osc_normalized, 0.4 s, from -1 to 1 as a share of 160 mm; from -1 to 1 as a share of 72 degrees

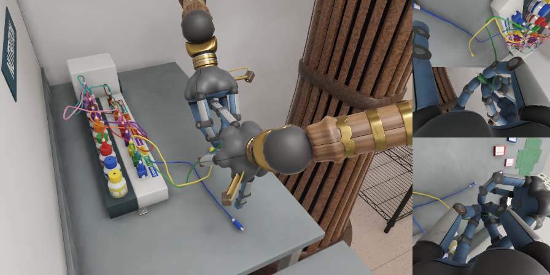R 523 134 1069, 12 62 -78, 80 40 45, 0, tips 0 -10 178, 11 1 179, -1 9 178, -9 0 180. L 524 147 1040, -8 -76 -64, 100 -10 0, 14, tips 0 18 161, 134 0 167, 1 -16 161, -130 0 170. Base. Camera 861 629 1562, -40 -67 -63, -86 51 1

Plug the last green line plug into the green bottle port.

[-0.002, -0.004, 0.004, 0.000, 0.000, 0.000, 1.00, 0.000, 0.000, 0.000, 0.000, 0.000, 0.000, 0.000, 0.000, 0.000, 0.000, 0.000, 0.000, 0.000, 0.000, 0.000, 0.000, 0.000, 0.000, 0.73, 0.000, 0.002, 0.001, 0.026, 0.000, -0.022, 0.001, -0.002, 0.000, -0.057, 0.000, -0.051, 0.000, 0.000, 0.000]
